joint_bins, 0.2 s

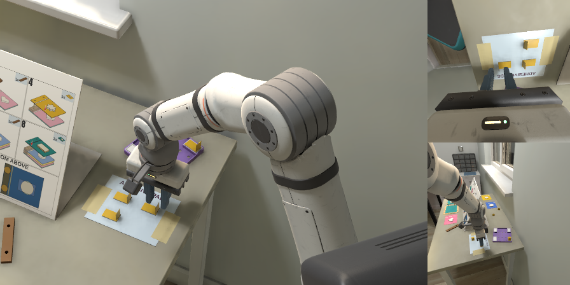R joints -10 26 114 0 39 64, 529 83 829, 0 0 -100, 81 59 0, 22. Torso joints 401. Camera -157 452 1933, 53 -38 -76, -51 -86 7

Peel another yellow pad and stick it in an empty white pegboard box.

128 132 128 128 124 128 51 128
